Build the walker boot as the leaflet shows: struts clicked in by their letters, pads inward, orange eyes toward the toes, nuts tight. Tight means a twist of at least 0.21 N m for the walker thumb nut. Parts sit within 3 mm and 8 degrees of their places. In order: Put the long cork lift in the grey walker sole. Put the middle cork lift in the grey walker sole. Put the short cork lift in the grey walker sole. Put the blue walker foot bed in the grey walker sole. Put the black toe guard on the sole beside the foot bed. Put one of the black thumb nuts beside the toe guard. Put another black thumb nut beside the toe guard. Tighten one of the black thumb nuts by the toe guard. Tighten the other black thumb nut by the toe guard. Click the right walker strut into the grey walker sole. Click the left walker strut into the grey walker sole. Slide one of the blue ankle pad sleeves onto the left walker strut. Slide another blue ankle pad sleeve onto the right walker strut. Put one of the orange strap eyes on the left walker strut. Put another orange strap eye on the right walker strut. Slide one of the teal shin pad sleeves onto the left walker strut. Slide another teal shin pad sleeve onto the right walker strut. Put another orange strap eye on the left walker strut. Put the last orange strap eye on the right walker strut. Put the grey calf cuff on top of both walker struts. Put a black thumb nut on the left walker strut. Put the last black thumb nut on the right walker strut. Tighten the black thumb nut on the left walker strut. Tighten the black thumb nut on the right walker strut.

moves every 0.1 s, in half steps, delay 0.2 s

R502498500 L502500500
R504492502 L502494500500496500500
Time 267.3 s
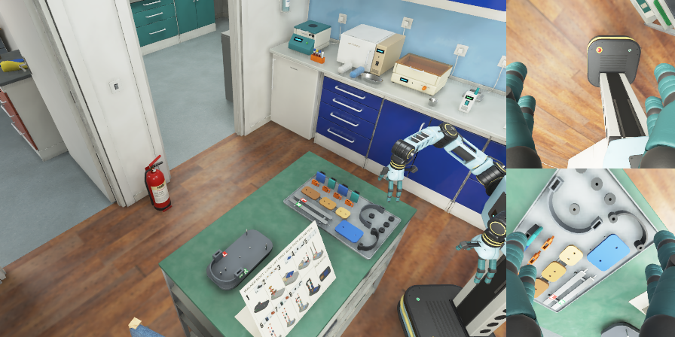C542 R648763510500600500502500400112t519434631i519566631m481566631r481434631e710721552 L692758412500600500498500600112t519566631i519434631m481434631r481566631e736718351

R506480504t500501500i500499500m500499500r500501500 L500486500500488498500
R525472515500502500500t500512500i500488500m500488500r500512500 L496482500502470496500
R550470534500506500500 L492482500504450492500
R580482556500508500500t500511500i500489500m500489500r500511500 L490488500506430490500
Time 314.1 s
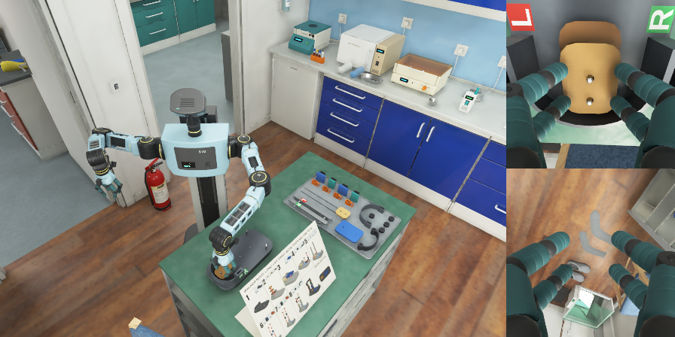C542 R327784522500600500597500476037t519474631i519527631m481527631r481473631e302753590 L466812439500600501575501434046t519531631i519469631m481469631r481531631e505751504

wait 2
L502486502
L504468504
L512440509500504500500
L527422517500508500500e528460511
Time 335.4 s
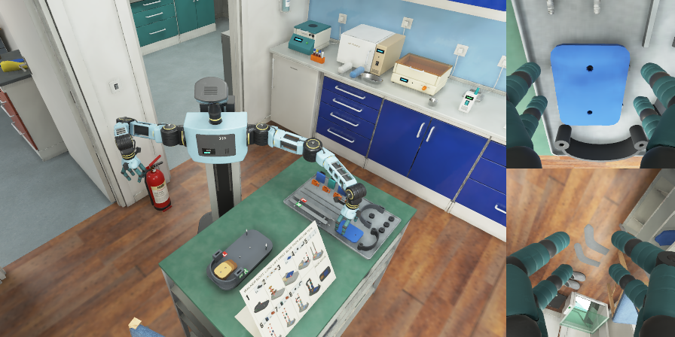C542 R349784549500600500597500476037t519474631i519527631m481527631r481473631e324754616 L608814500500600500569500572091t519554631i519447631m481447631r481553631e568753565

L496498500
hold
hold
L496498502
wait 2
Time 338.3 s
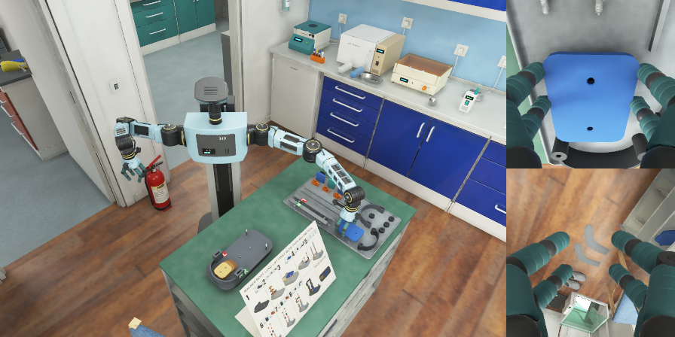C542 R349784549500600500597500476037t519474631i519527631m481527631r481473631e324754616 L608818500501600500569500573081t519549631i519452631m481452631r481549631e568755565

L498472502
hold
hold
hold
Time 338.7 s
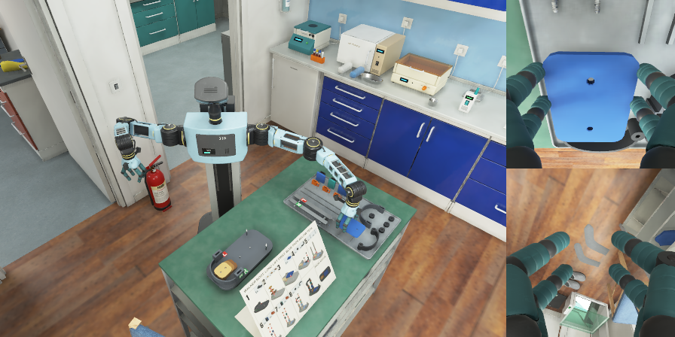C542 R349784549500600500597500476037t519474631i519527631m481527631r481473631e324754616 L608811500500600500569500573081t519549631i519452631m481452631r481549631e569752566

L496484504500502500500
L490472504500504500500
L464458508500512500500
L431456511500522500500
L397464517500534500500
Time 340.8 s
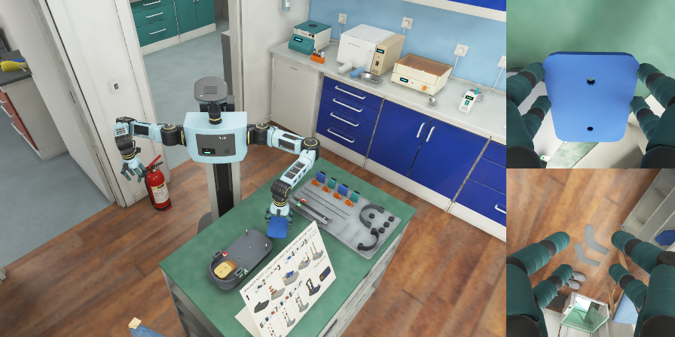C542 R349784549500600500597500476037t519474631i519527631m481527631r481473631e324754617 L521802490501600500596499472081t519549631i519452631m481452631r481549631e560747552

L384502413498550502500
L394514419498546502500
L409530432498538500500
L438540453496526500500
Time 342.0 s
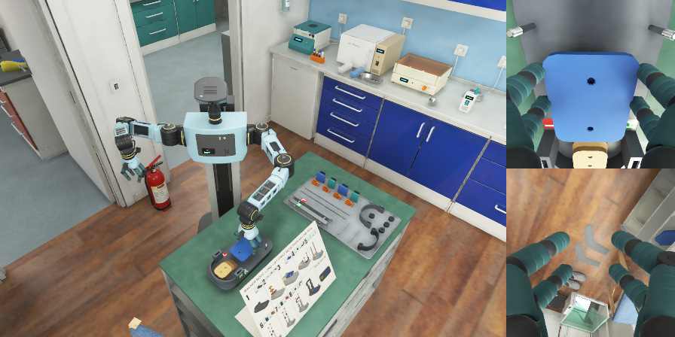C542 R349784549500600500597500476037t519474631i519527631m481527631r481473631e324754617 L491809467500600500575500434081t519549631i519452631m481452631r481549631e532751533

L504500502
hold
L504500502
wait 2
L502506502
L502512502
L500518502
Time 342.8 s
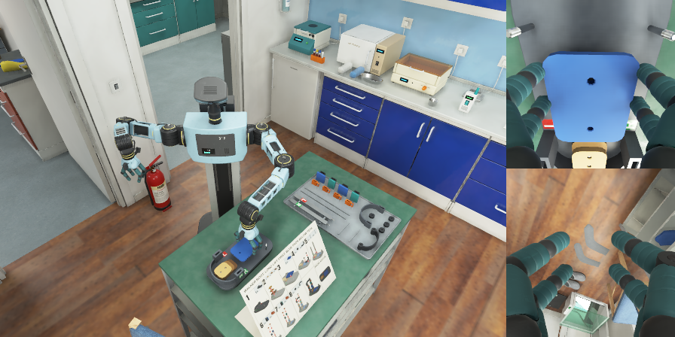C542 R349784549500600500597500476037t519474631i519527631m481527631r481473631e324754617 L492809467500600500575500434081t519549631i519452631m481452631r481549631e532751533

L500520502
L502520502
L502518502
L502516502
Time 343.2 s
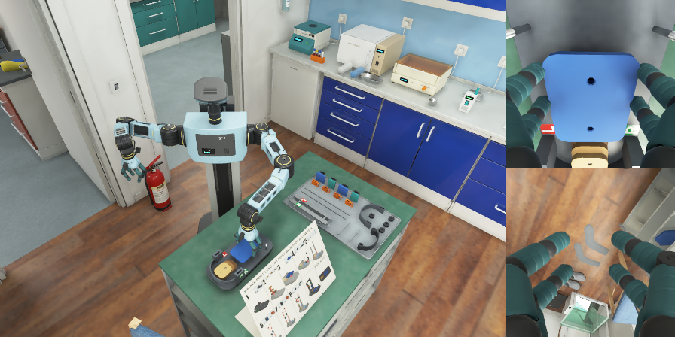C542 R349784549500600500597500476037t519474631i519527631m481527631r481473631e324754617 L492813467500600500575500434081t519549631i519452631m481452631r481549631e532752533

L502516502
hold
L502506502
hold
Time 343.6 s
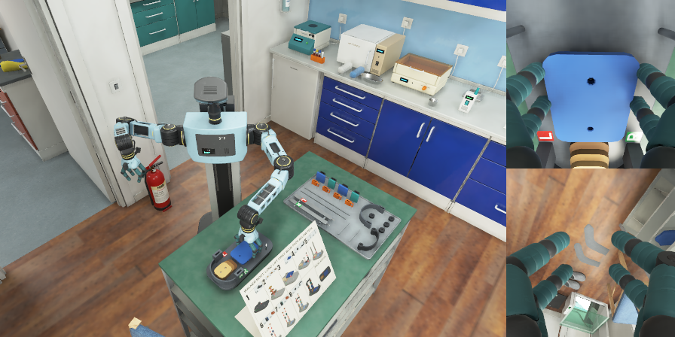C542 R349784549500600500597500476037t519474631i519527631m481527631r481473631e324754617 L492815467500600500575500434081t519549631i519452631m481451631r481549631e532753533

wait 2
Lt500493500i499511500m499511500r499489500
Lt500498500i500504500m500504500r500496500
Lt500501500i500499500m500499500r500501500
Lt500503500i500497500m500497500r500503500
Lt500505500i500495500m500495500r500505500
Lt500509500i500491500m500491500r500509500
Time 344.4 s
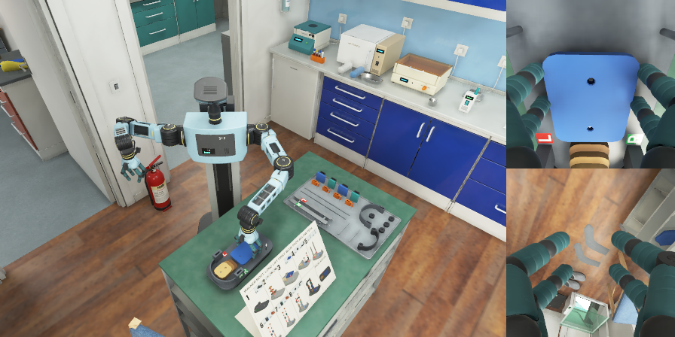C542 R349784549500600500597500476037t519474631i519527631m481527631r481473631e324754617 L492816467500600500575500434084t519550631i519450631m481450631r481550631e532754533

Lt500507500i500493500m500493500r500507500
Lt500504500
hold
hold
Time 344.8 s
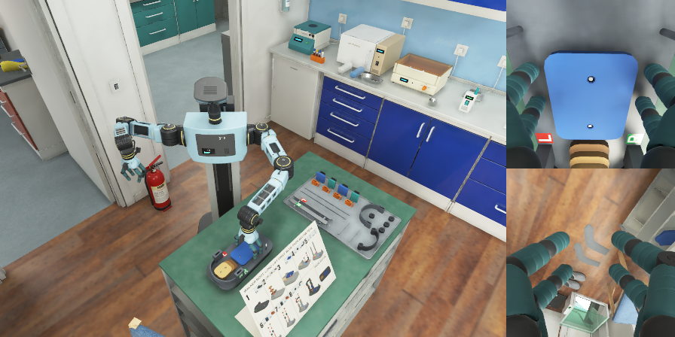C542 R349784549500600500597500476037t519474631i519527631m481527631r481473631e324754617 L492816467500600500575500434099t519558631i519443631m481443631r481558631e532754533

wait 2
Re498500498 L502486502e496488498
L502470502
L502436502
L502410502
L502390502
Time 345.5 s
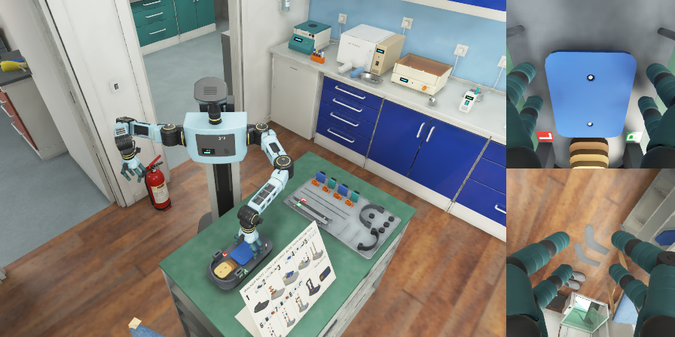C542 R349784549500600500597500476037t519474631i519527631m481527631r481473631e324754617 L492814467500600500575500434100t519559631i519442631m481442631r481558631e532752533

L502386502
L500404502
L502432502
L500462504
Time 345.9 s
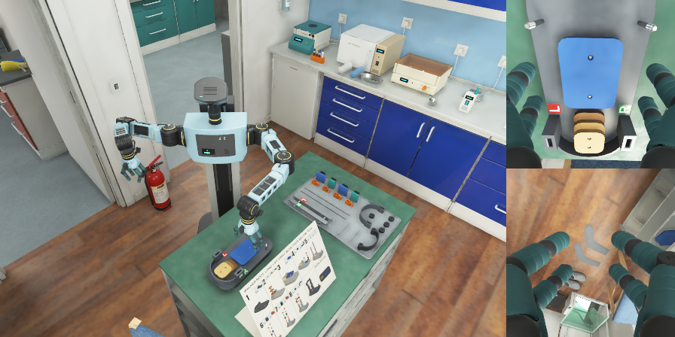C542 R349784549500600500597500476037t519474631i519527631m481527631r481473631e324754617 L492796467500600499575500434100t519559631i519442631m481442631r481558631e532744533

hold
L502494502
hold
hold
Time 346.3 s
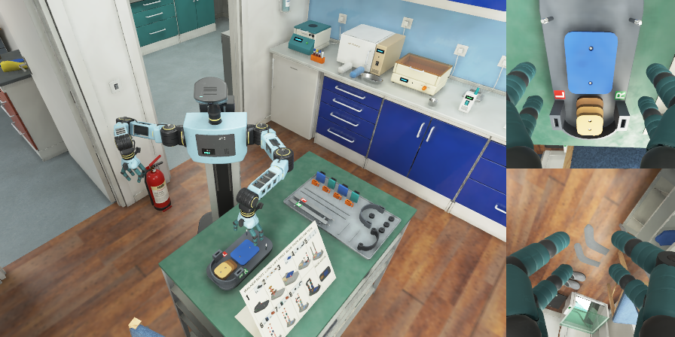C542 R349784549500600500597500476037t519474631i519527631m481527631r481473631e324754617 L491790467500600500575500434100t519559631i519442631m481442631r481558631e531742533

hold
B499501499
B495502497
B490504494
B485507491
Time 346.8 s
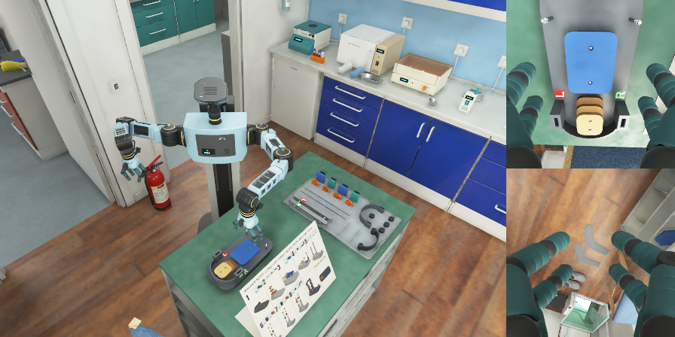C542 R349784549500600500597500475037t519474631i519527631m481527631r481473631e324754617 L491790467500600500575500434100t519559631i519442631m481442631r481558631e531742533

B479510488
L504498506500500500500 B474513485
L504498504 B468515482
B464518479
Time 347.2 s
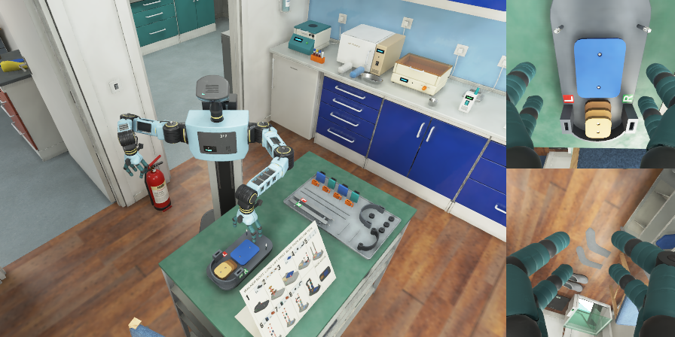C542 R351784561500600500596500472037t519474631i519527631m481527631r481473631e328754630 L490790474500600500573500431100t519559631i519442631m481442631r481558631e532742539

B459520476
B455523473
B451524471
B447526469
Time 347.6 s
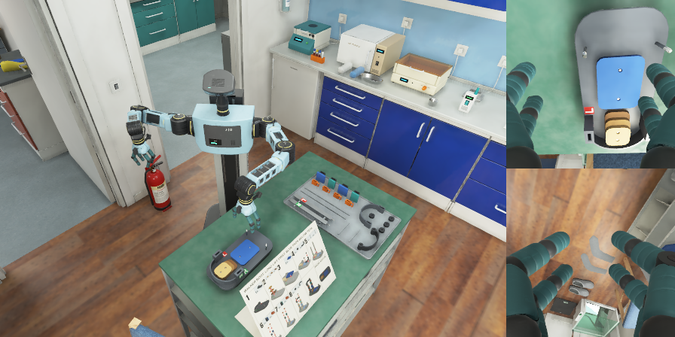C542 R355784584500600500594500466037t519474631i519527631m481527631r481473631e338754654 L489790488500600500568500427100t519559631i519442631m481442631r481558631e535742550

B444528467
B441531465
B438532463
B435533462
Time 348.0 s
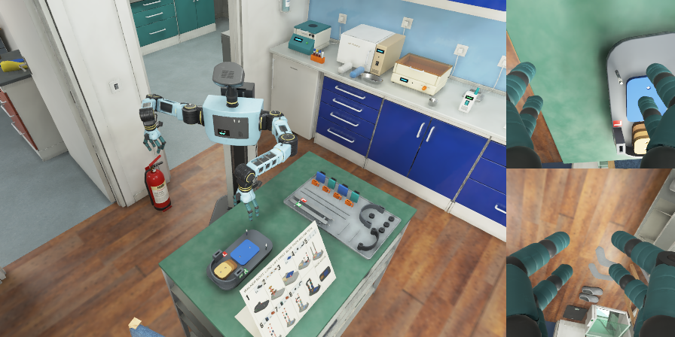C542 R363784611500600500591500459037t519474631i519527631m481527631r481473631e349754678 L488789505500600500562500421100t519559631i519442631m481442631r481558631e538742561

B433534461
B432535460
B431535459
B430536458
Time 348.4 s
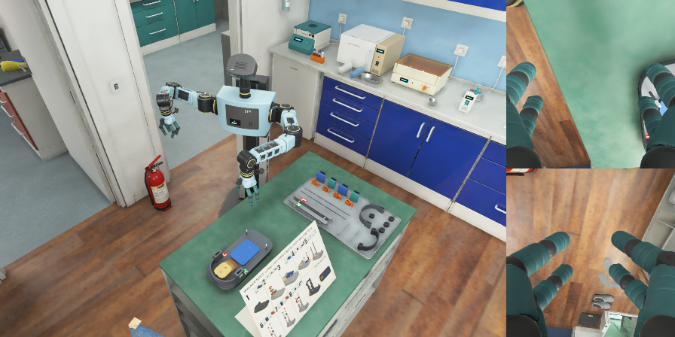C542 R379784651500600500585500448037t519474631i519527631m481527631r481473631e376754723 L490789531500600500552500414100t519559631i519442631m481442631r481558631e548742582

B430536458
B430536458
B431535459
B431535460
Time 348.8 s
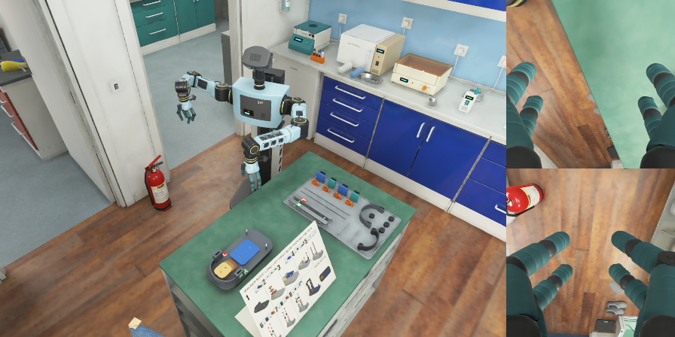C542 R399784688500600500578500438037t519474631i519527631m481527631r481473631e404754760 L495789555500600500541500409100t519559631i519442631m481442631r481558631e558742599

B432535460
B434534461
B437532462
B439531464
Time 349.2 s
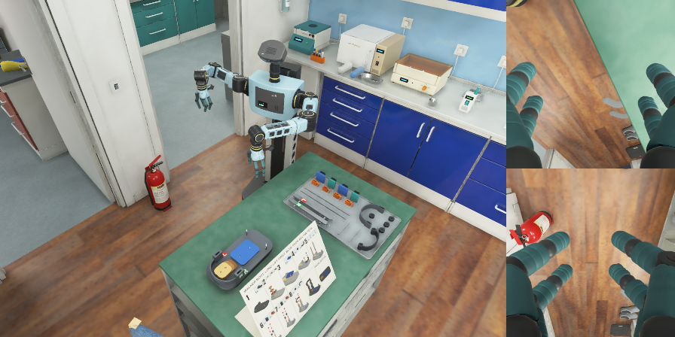C542 R422784721500600500571500429037t519474631i519527631m481527631r481473631e436754791 L503789578500600500530500405100t519559631i519442631m481442631r481558631e570742614

B442529466
B445528468
B449526470
B453524472
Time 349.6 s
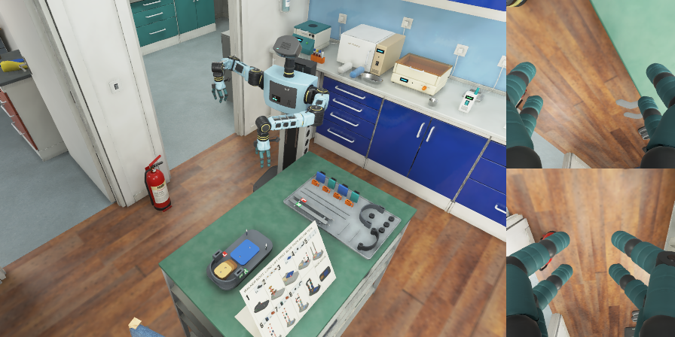C542 R442784744500600500564500423037t519474631i519527631m481527631r481473631e458754810 L510789594500600500522500402100t519559631i519442631m481442631r481558631e579742623

B457521474
B461519477
B466516480
B471514483
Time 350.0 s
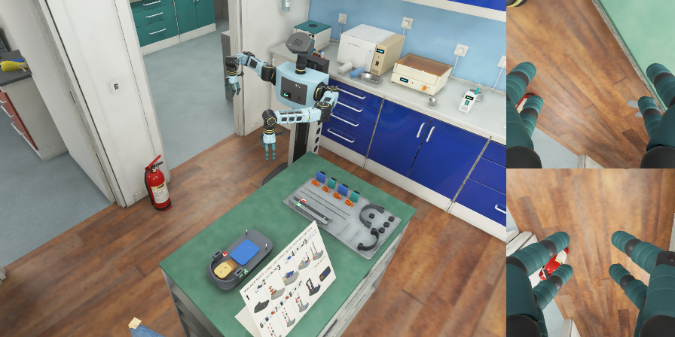C542 R464784765500600500557500418037t519474631i519527631m481527631r481473631e489754832 L518789610500600500513500401100t519559631i519442631m481442631r481558631e591742634

B476512486
B481509489
B487506493
B493503496
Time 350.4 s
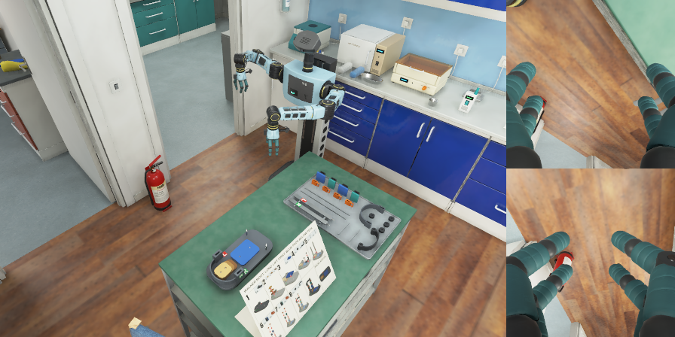C542 R475784774500600500554500416037t519474631i519527631m481527631r481473631e503754840 L523789617500600500509500400100t519559631i519442631m481442631r481558631e596742638

B496504498
B495511499
B489524500
B482537501
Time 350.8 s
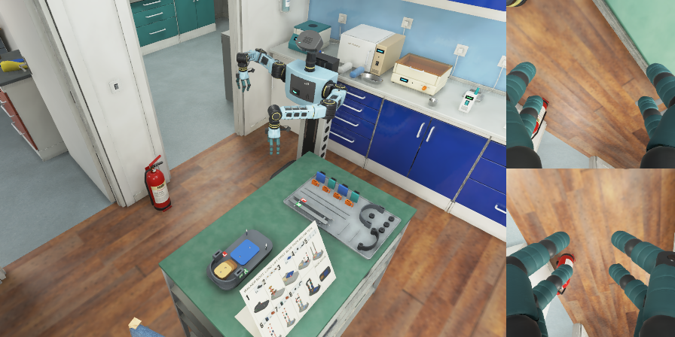C542 R478784776501600500553500415037t519474631i519527631m481527631r481473631e508754841 L524790618500600500508500400100t519559631i519442631m481442631r481558631e599742639

B476548501
B474554500
B473556500
B475552500
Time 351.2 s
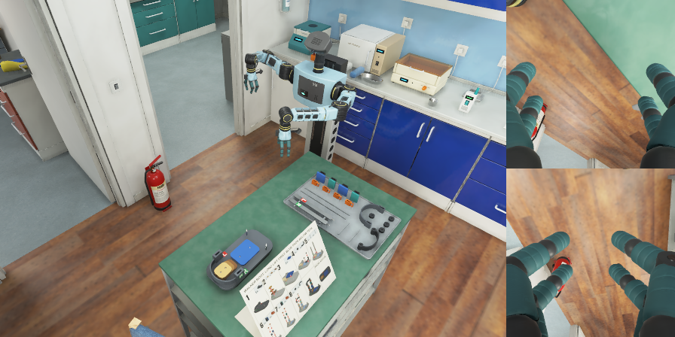C542 R499783769500600500553500415037t519474631i519527631m481527631r481473631e527754836 L545789612500600500509500400100t519559631i519442631m481442631r481558631e619742632

B478544500
B484532500
B491519500
B498509499
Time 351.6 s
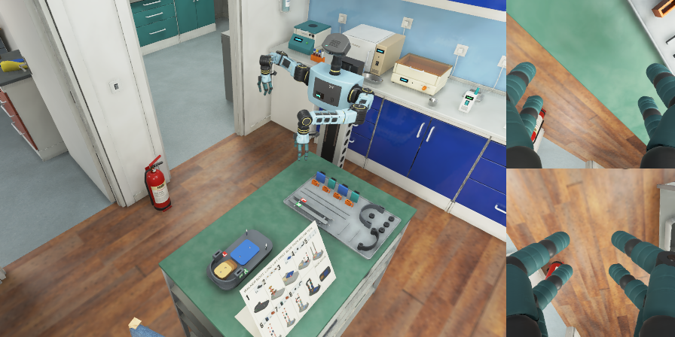C542 R517783763500600500553500415037t519474631i519527631m481527631r481473631e543754831 L564790606500600500509500400100t519559631i519442631m481442631r481558631e634742628

B502509496
B504518492
B506531487
B508542483
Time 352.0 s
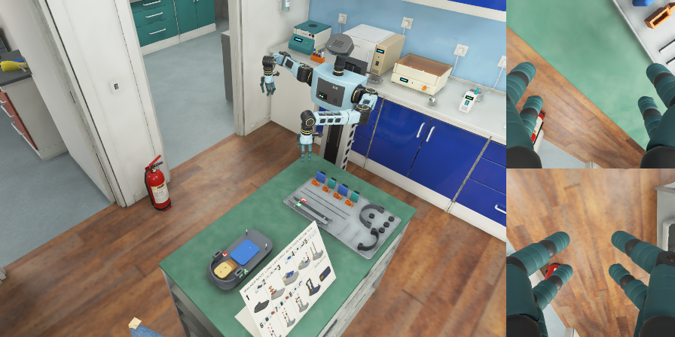C542 R520784762501600500553500415037t519474631i519527631m481527631r481473631e549754828 L565789605500600500508500400100t519559631i519442631m481442631r481558631e640742625

B510550480
B512557477
B514563474
B514568472
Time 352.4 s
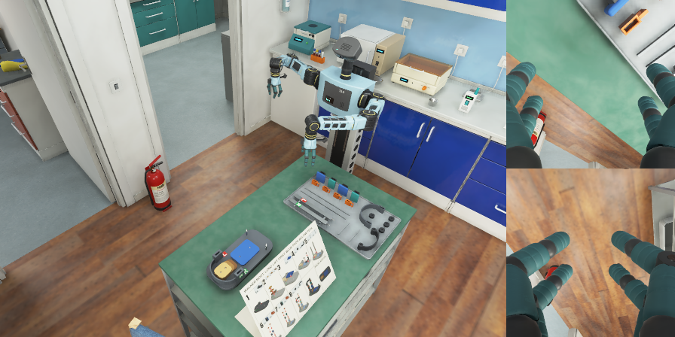C542 R533783753500600500549500413037t519474631i519527631m481527631r481473631e562754819 L571789593500600500503500400100t519559631i519442631m481442631r481558631e645742612

B515570471
B515570471
B515569472
B514567473
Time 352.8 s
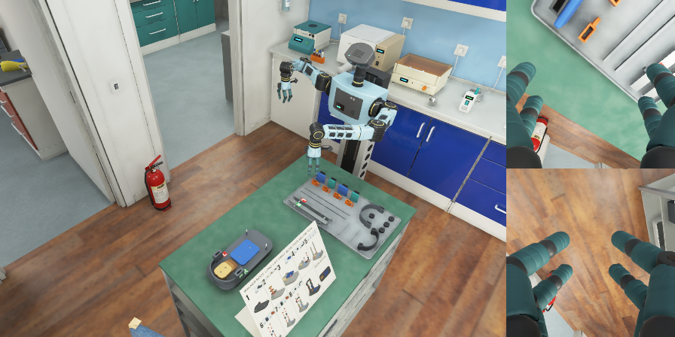C542 R552784736500600500540500409037t519474631i519527631m481527631r481473631e589754797 L575789573500600500494500400100t519559631i519442631m481442631r481558631e651742583

B513562475
B511555477
B509548480
B508539484
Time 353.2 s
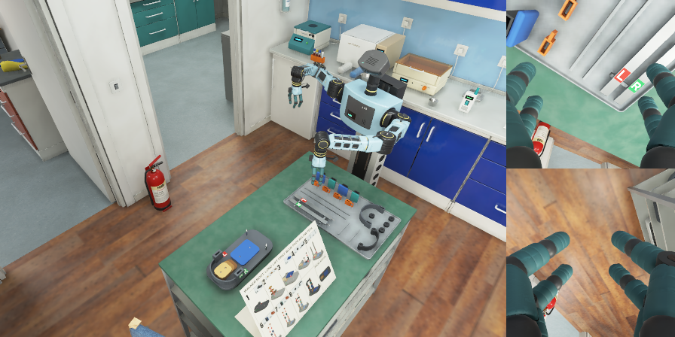C542 R566784720500600500534500406037t519474631i519527631m481527631r481473631e609754779 L578790556500600500487500401100t519559631i519442631m481442631r481558631e654742561

B506529488
B504518493
hold
hold
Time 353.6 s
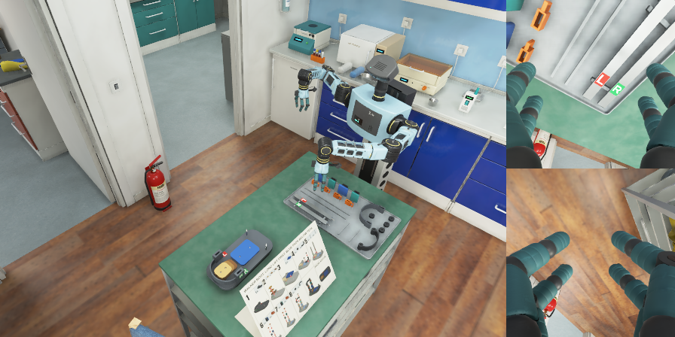C542 R573783712500600500530500405037t519474631i519527631m481527631r481473631e617754770 L579790548500600500483500401100t519559631i519442631m481442631r481558631e655742551

hold
hold
hold
hold
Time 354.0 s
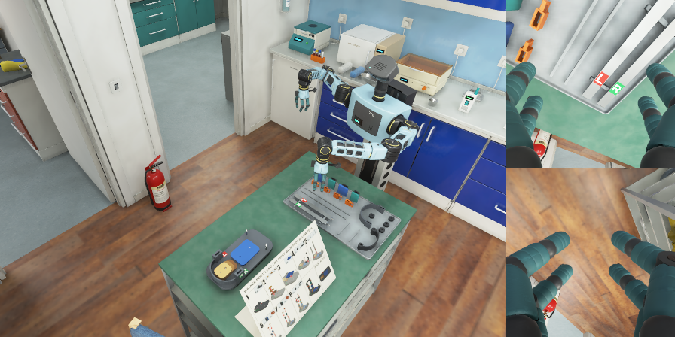C542 R573784713500600500530500405037t519474631i519527631m481527631r481473631e618754769 L578789549500600500483500401100t519559631i519442631m481442631r481558631e655742549

hold
hold
L504496500
L506486498500502500500
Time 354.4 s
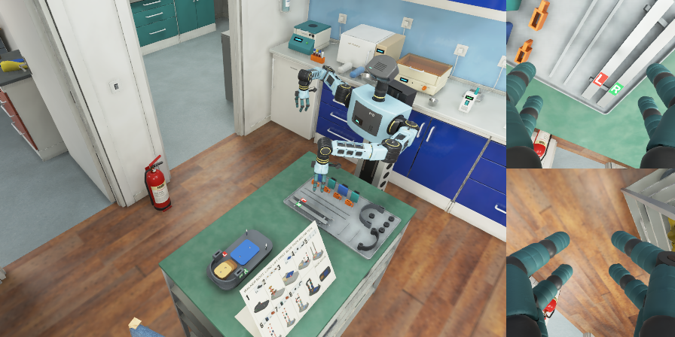C542 R573784712500600500530500405037t519474631i519527631m481527631r481473631e618754769 L578790548500600500483500401100t519559631i519442631m481442631r481558631e655742549

L510476490500508500500t500493500i500506500m500506500r500494500
L525470473500524500500t500487500i500512500m500512500r500488500
L542472452500542500500i500512500m500512500r500488500
L563490429500562500500t500488500i500512500m500512500r500488500
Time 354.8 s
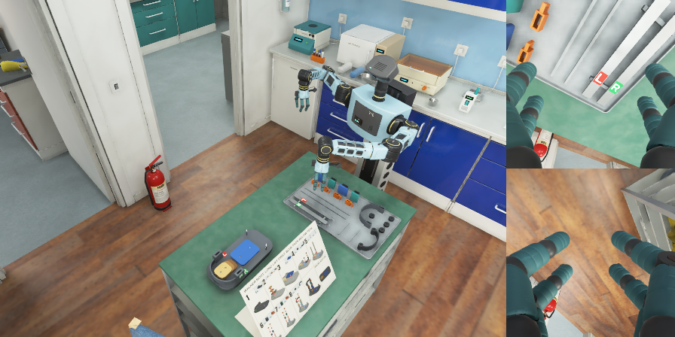C542 R573784712500600500530500405037t519474631i519527631m481527631r481473631e618754769 L579787547500600500481500402095t519555631i519444631m481444631r481556631e655741549

L576508409500576500500t500488500i500512500m500512500r500488500
L585522400500586500500t500488500i500512500m500512500r500488500
L589528396500590500500t500488500i500512500m500512500r500488500
L589530398500590500500t500488500i500512500m500512500r500488500
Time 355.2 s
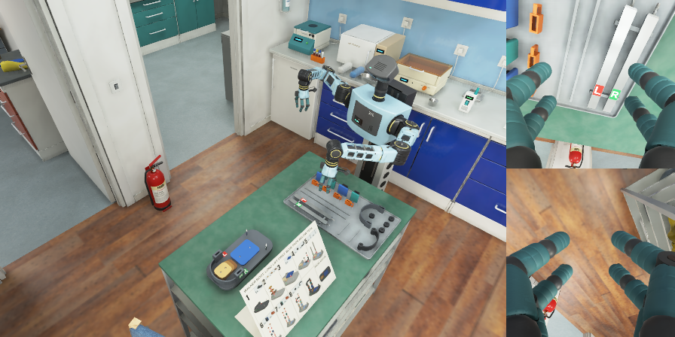C542 R573784712500600500530500405037t519474631i519527631m481527631r481473631e618754769 L589786536500600500448500414065t519540631i519458631m481458631r481542631e663741544

L589532398500590500500t500488500i500512500m500512500r500488500
L589530398498590500500t500488500i500512500m500512500r500488500
L589532398498592500500t500488500i500512500m500512500r500488500
L589532398498592498500t500495500i500511500m500511500r500488500
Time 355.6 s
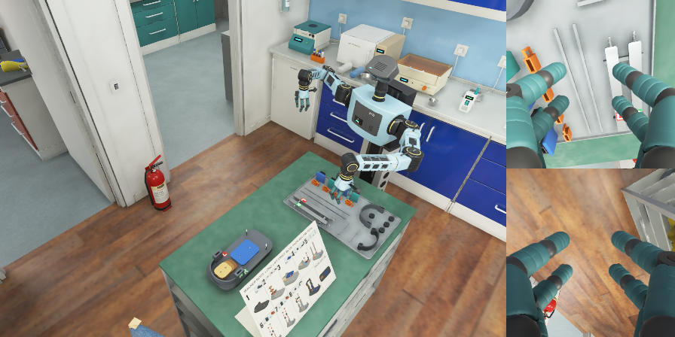C542 R573784712500600500530500405037t519474631i519527631m481527631r481473631e618754769 L603791519499600501413500450038t519525631i519472631m481471631r481529631e676744538

L589532398498592498500t500495500i500506500m500506500r500495500
L587530398498590500500t500499500r500497500
L587530398498590500500t500495499i500506498m500506498r500495498
L587532398498590500500t500499500i500501500m500501500r500499500
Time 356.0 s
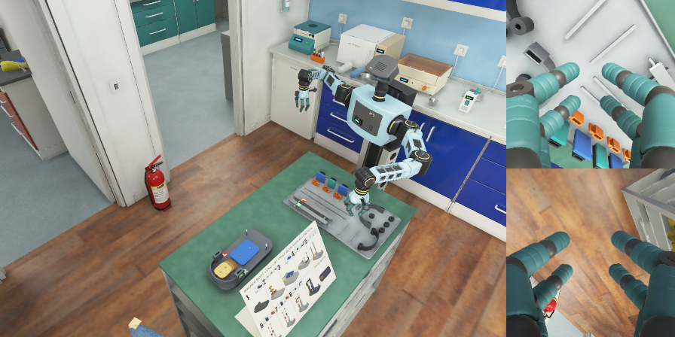C542 R573784712500600500530500405037t519474631i519527631m481527631r481473631e618754769 L619797500500600500400500506018t519516631i519483631m481482631r481518631e687748535

L587536402498590500500t500496499i500506498m500506498r500494498
L578546412498580500500t500501501i500499501m500500501r500500501
L563552429498566500500t500501500
L542554454498544500500i500498501m500498501
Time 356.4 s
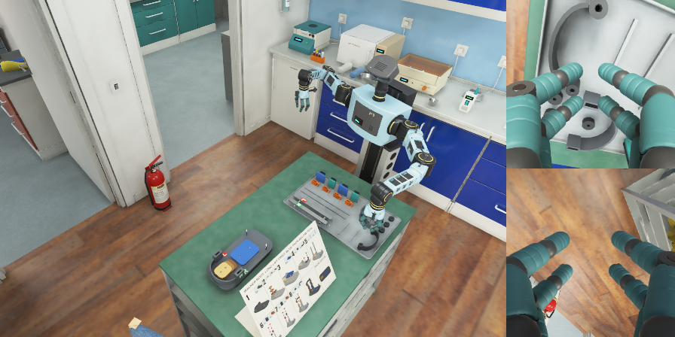C542 R573784712500600500530500405037t519474631i519527631m481527631r481473631e618754769 L633803484500600501415499553011t519514631i519486630m481486630r481514630e690750534

L523546475498524500500t500501500r500501500
L508528490
hold
hold
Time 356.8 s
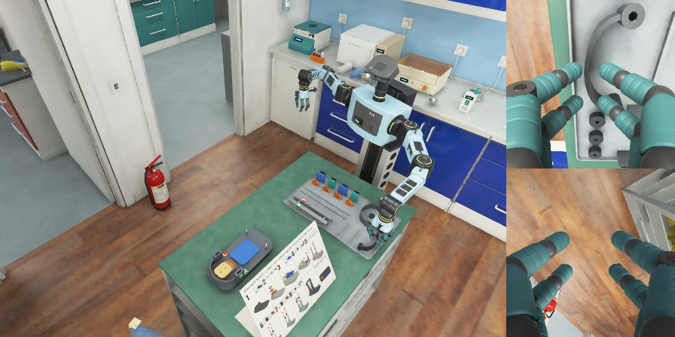C542 R573784712500600500530500405037t519474631i519527631m481527631r481473631e618754769 L638811477500600500427500569014t519515631i519485631m481485631r481515631e690753534

L502500502
L502500502500500500500
hold
hold
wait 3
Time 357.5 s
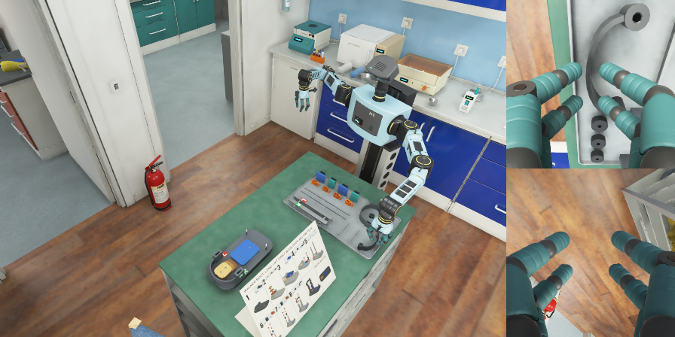C542 R573784712500600500530500405037t519474631i519527631m481527631r481473631e618754769 L638812477500600500428500569015t519516631i519485631m481484631r481516631e689754534

L500498502
L500496504
hold
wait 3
L502508500
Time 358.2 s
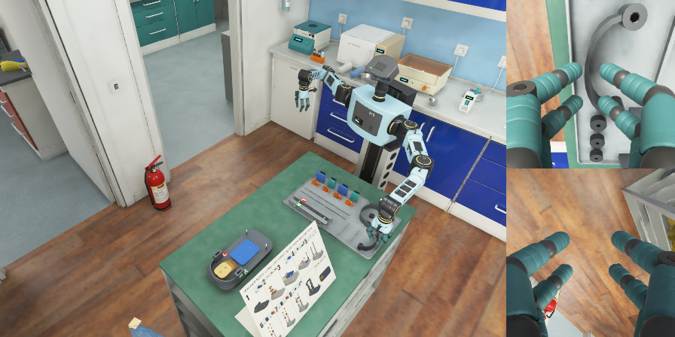C542 R573784712500600500530500405037t519474631i519527631m481527631r481473631e618754769 L638811478500600500428500569015t519516631i519485631m481484631r481516631e690754534

L504518500
L504532500
L504542500
L502542502
L502534502
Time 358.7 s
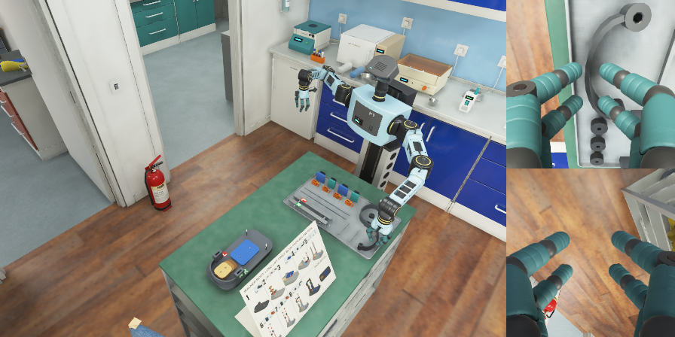C542 R573784712500600500530500405037t519474631i519527631m481527631r481473631e618754769 L638814477500600500428500569015t519516631i519485631m481484631r481516631e689754534

hold
L502508502
hold
Lt500495500i500505500m500505500r500495500
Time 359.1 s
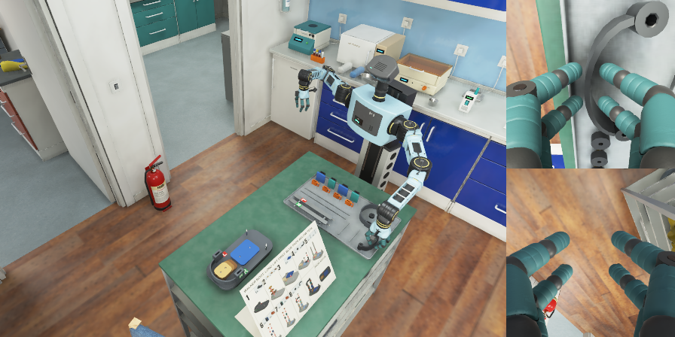C542 R573784712500600500530500405037t519474631i519527631m481527631r481473631e618754769 L638820477500600500428500569015t519516631i519485631m481484631r481516631e689757534

hold
Lt500495500i500505500m500505500
Lt500495500i500505500m500506500r500495500
Lt500495500i500505500m500505500r500495500
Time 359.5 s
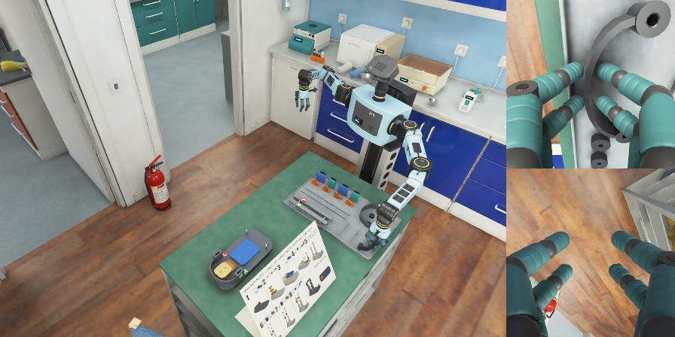C542 R573784712500600500530500405037t519474631i519527631m481527631r481473631e618754769 L638820478500600500428500569009t519512631i519487631m481487631r481513631e689757534

Lt500499500i500503500m500506500
Lt500495497i500508496m500508496r500493497
Lt500486492i500522487m500522487r500480488
Lt500478486i500533477m500532477r500468478
